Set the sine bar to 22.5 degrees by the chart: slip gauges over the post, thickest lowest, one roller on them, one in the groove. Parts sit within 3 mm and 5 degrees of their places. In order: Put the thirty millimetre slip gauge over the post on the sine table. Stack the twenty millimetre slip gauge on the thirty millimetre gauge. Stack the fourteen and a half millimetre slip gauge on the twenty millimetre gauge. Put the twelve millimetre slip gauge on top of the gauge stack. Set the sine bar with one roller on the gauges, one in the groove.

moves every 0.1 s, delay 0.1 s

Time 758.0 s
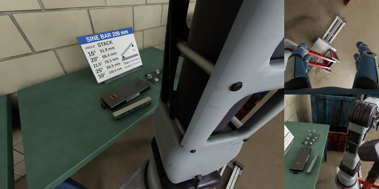C542 R616544294514598510598488482126t518426647i518574647m482574647r482426647e515469271

hold
R497501508500498500500t500504500i500496500m500496500r500504500
R492502519501496501500t500507500i500493500m500493500r500507500
R486503532502493502500t500510500i500490500m500490500r500510500
R482505542503491502500t500510500i500490500m500490500r500510500
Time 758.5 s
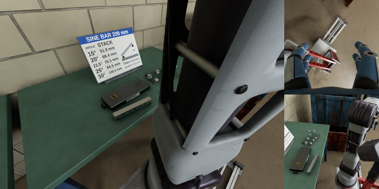C542 R612545301512598512599489487117t518433647i518567647m482567647r482434647e514469270

R480506547504490503500t500509500i500490500m500490500r500510500
R479506548504490503500t500507500i500489500m500489500r500511500
R477507548504490503500t500505500i500489500m500489500r500511500
R476508548504490503500t500505500i500489500m500489500r500511500
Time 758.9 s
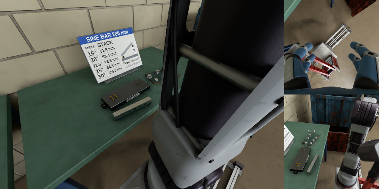C542 R603548322506598518600493502094t518443647i518554647m482554647r482446647e516469269

R476509547504489503500t500506500i500489500m500489500r500511500
R475509547504489503500t500507500i500489500m500489500r500511500
R474510546505489503500t500508500i500490500m500490500r500510500
R474511546505489503500t500509500i500496500m500496500r500504500
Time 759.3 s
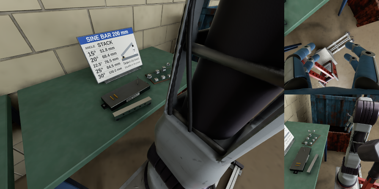C542 R593552342499597523598496517074t518451647i518541647m482541647r482459647e521468271

R473511545504489503500t500509500i500496500m500496500r500504500
R473512544504489503500t500509500
R471512543504490503500t500502500i500491499m500491499r500509499
R471513543504490503500t500512498i500477495m500477495r500523495
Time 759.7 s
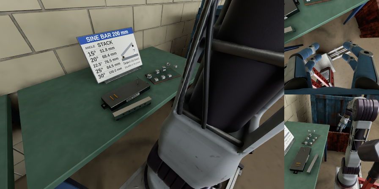C542 R581557361492596527595499532059t518461647i518537647m482537647r482464647e526469276

R470514543505489504500t500502500i500501500m500501500r500499500
R470515542505489503500i500507501m500507501r500493501
R469516541504489503500
R468516540504489503500t500498500
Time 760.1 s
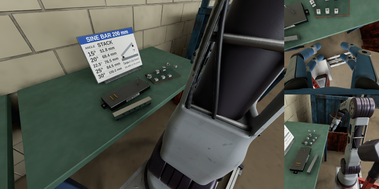C542 R567563379483594530588501547055t518464647i518535647m482535647r482465647e531470286

R468517539504489503500
R467517538504490503500
R467518538504490503500
R466518537504490503500
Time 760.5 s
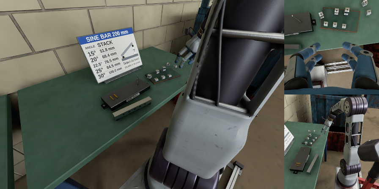C542 R553570396475592531580502560058t518463647i518537647m482537647r482463647e534472298

R469517533504491503500
R475514526504492503500
R484509517503495502500
hold
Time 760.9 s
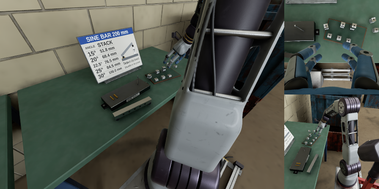C542 R542576407468589532572501569058t518463647i518537647m482537647r482463647e535475308

hold
hold
R499502501t500501500i500499500m500499500r500501500
R491507506500498500500t500504500i500496500m500496500r500504500
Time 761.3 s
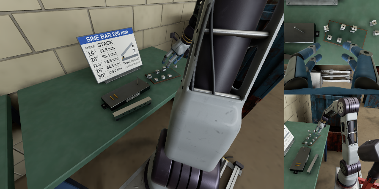C542 R542576407468589532572501569058t518463647i518537647m482537647r482463647e535475309

R482513512501497501500t500508500i500493500m500493500r500507500
R474520518502496501500t500510500i500490500m500490500r500510500
R468524521502495501500t500504499i500494499m500494499r500506499
R464526524502494501500t500514496i500480494m500480494r500520494
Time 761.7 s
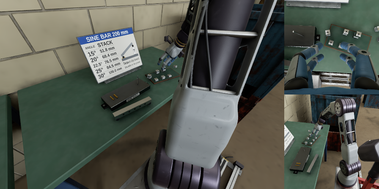C542 R531584414465588532568501573040t518472647i518529647m482529647r482471647e534479317

R464526524502494502500t500502500i500498500m500498500r500502500
R465526523502495502500t500503500i500495500m500495500r500505500
R468523521502495502500t500496502i500506503m500506503r500494503
R475518517502496501500i500503501m500503501r500497501
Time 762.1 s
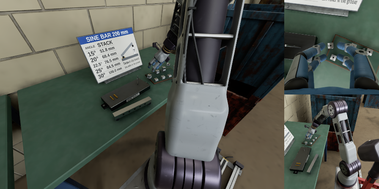C542 R516595424460586531562501579030t518476646i518522646m482522646r482478646e531485329

R483513511501497501500
R491506505
R498502502
hold
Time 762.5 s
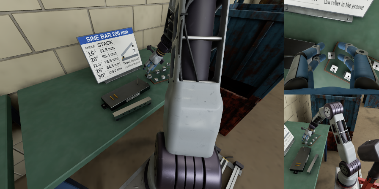C542 R512598428459586530560500580034t518475647i518525647m482525647r482475647e529488333

hold
R500509500
R500518501500499500500
R500521501
R500517500
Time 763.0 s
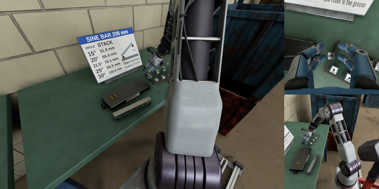C542 R512603428458586530559500581034t518475647i518525647m482525647r482475647e530490337

R500515500
R500512500
R500507500
hold
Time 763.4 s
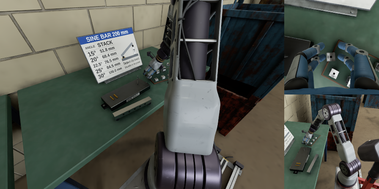C542 R512609428458586530559500581034t518475647i518525647m482525647r482475647e530492339

hold
R500501500t500502500i500498500m500498500r500502500
Rt500505500i500495500m500495500r500505500
R500501500
Rt500505500i500495500m500495500r500505500
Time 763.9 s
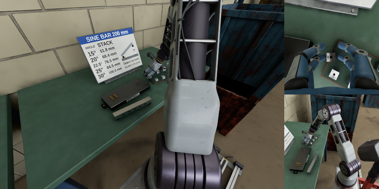C542 R512610428458586530559500581028t518478647i518522647m482522647r482478647e530492339

Rt500505500i500495500m500495500r500505500
Rt500505500i500495500m500495500r500500499
Rt500505500i500495500m500495500r500499500
Rt500505500i500495500m500500499
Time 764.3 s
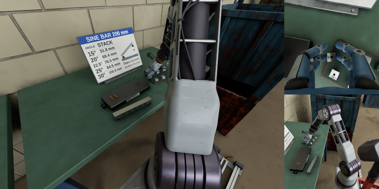C542 R512610428458586530559500581017t518484647i518517647m482518647r482480647e530492339

Rt500505500i500495500m500501500
Rt500505500i500495500
Rt500505500i500495500
Rt500505500i500495500
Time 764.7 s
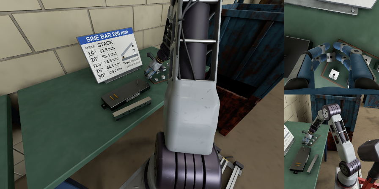C542 R512610428458586530559500581005t518490647i518511647m482518647r482479647e530492339

Rt500505500i500495500
Rt500502500i500497500m500499500r500501500
Rt500507497i500489495m500488496r500512496
Rt500516491i500476487m500474489r500526490
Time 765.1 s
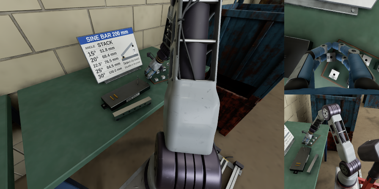C542 R512610428458586530559500581000t518494647i518508647m482518647r482479647e530492339

Rt500519489i500473484m500471486r500529487
Rt500511494i500483491m500481492r500518493
R500498500t500503498i500494497m500492497r500508498
R500488499t500500499i500497498m500495498r500505499
R499476498500501500500i500498499
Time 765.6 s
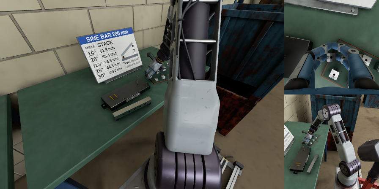C542 R512609428458586530559500581000t518495646i518506646m482516646r482481647e530492338

R496464493501503500500m500494498
R492459487500505500500
R487460477500506500500
R482467470500506500500
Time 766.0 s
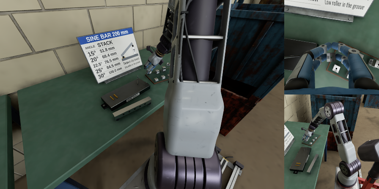C542 R509594424460586533563500577000t518494646i518507646m482517647r482481647e527483325

R479474464500506500500
R477482461499506500500
R477487461499506500500
R479491464500506500500
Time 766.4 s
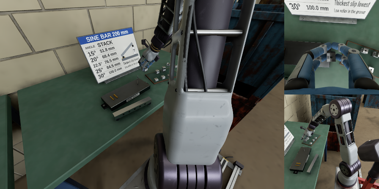C542 R500584408463586536570500571000t518494646i518507646m482517647r482481647e522474307

R484498472500505500500
R490504482499504500500
R495505491
R498501497500500500500i500497498
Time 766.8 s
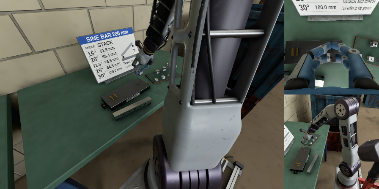C542 R494584398466586539575500566000t518494646i518507646m482517647r482481647e521472299

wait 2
Ri500497499
hold
R500500501
R499501502
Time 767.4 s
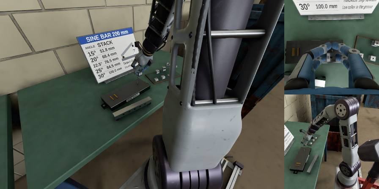C542 R494584398466586539575500566000t518494646i518507646m482517647r482481647e521472299

R498502503
R497502504
R497502504
R497502504
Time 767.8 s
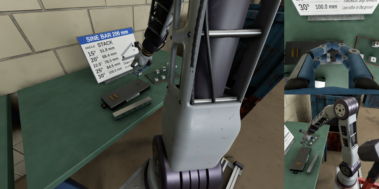C542 R493585399466586539575500566000t518494646i518507646m482517647r482481647e520472301

R497502504i500496499
R497502504
R498503504
R498504503t500503499
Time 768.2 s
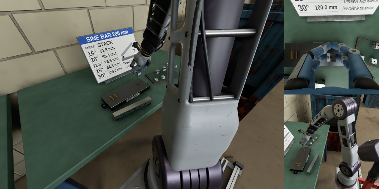C542 R492586401466586539575500566000t518494646i518507646m482517647r482481647e520473304

R499504501
R500503500
R500503500
R500504500
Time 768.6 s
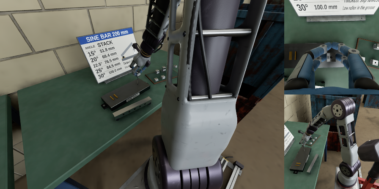C542 R491587401466586539575500566000t518494646i518507646m482517647r482481647e520473305

R500504500
R500505500
R500504500t500502499
hold
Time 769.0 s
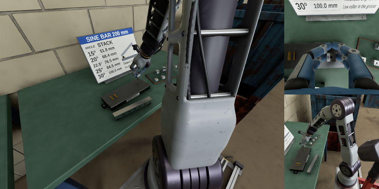C542 R491590401466586539575500566000t518494646i518507646m482517647r482481647e519474306

hold
hold
R500511500
R500523500
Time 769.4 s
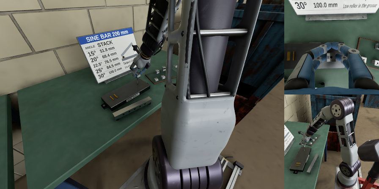C542 R491591402466586539575500566000t518494646i518507646m482517647r482481647e519474308

R500529500
R501527500
R500523500
R500516500
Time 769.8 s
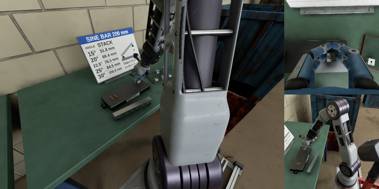C542 R491603402466586539575500566000t518494646i518507646m482517646r482480647e519478316

R500508499
hold
hold
R500501500
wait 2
R500500500
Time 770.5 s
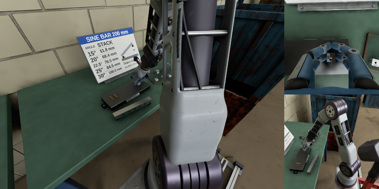C542 R491605401466586539575500566000t518494646i518507646m482517646r482481647e518478317

R500499500t500499500i500500499m500496499r500504499
Rt500490500i500509500m500502499r500500499
Rt500483501i500518501m500507500r500496500
Rt500483501i500518501m500508500r500495500
Rr500495500
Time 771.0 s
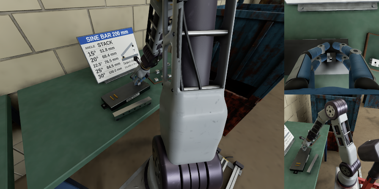C542 R491605401466586539575500566020t518481647i518517647m482520646r482479647e518478317

Rr500497500
Rm500501500
R500498500t500501500i500500499
R500486500t500501500i500499500
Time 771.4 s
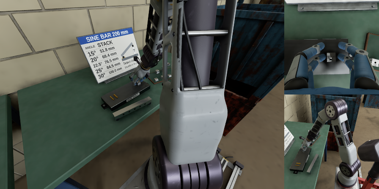C542 R491605401466586539575500566035t518474647i518526647m482525647r482475647e518478317

R500472501
R502459503500501500500
R507454508500504500500
R518466520500510500500
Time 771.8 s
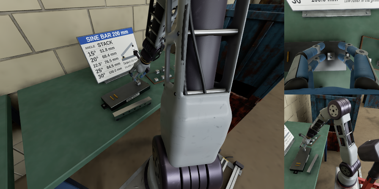C542 R492591402467586539576500565033t518475647i518525647m482525647r482475647e520474306

R527484533500515500500
R533499540501518500500
R534506541501518500500
R534509542501519500500
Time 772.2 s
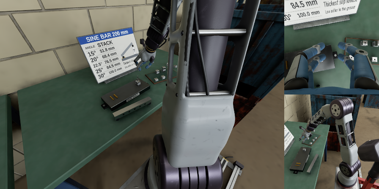C542 R504585416476585546588499547033t518475647i518525647m482525647r482475647e522476313

R534509541502519500500
R534509541502519500500
R534510542501519500500
R534510542501519500500
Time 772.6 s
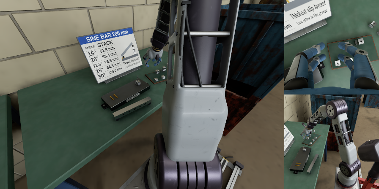C542 R520589434489585552598500521033t518475647i518525647m482525647r482475647e524483326

R534510541502519500500
R534509541502519500500
R534509542501519499500
R534509542501519499500
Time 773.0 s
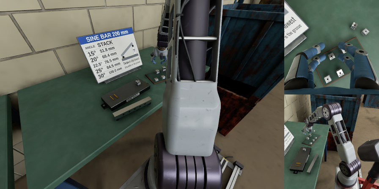C542 R535593452504584554600500493033t518475647i518525647m482525647r482475647e527492340

R534510542502519500500
R535510541502519500500
R534510541501519500500
R532511540501519499500
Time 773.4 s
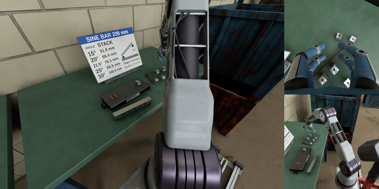C542 R550597470519584552594500466033t518475647i518525647m482525647r482475647e531507354

R529514537501517499500
R521517527501513500500
R512518515501509500500
R504511506
